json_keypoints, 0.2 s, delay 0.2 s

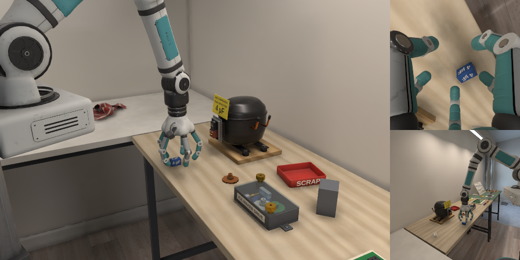R 508 2 45, 0 0 -100, 33 95 0, 82, tips 0 -49 146, 47 -15 147, 29 40 146, -29 40 147, -47 -15 147. Base. Camera -208 -804 550, 65 67 -36, 71 -71 -3
{"arm": {"points": [507.8, 2.5, 165.3, 490.8, -46.2, 45.5, 524.3, 50.6, 45.2], "thumb": [0.0, -49.1, 146.1], "index": [46.7, -15.1, 146.5], "middle": [28.8, 40.0, 146.3], "ring": [-29.1, 39.9, 146.5], "little": [-46.6, -15.1, 146.6]}, "base": [0.0, 0.0, 0.000]}

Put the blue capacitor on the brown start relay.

{"arm": {"points": [506.8, 0.4, 145.3, 489.8, -48.3, 25.4, 523.3, 48.6, 25.2], "thumb": [0.0, -48.8, 146.0], "index": [46.9, -15.2, 146.6], "middle": [28.7, 39.4, 146.3], "ring": [-28.5, 39.5, 146.5], "little": [-46.0, -14.9, 146.6]}, "base": [0.1, -0.1, 0.000]}
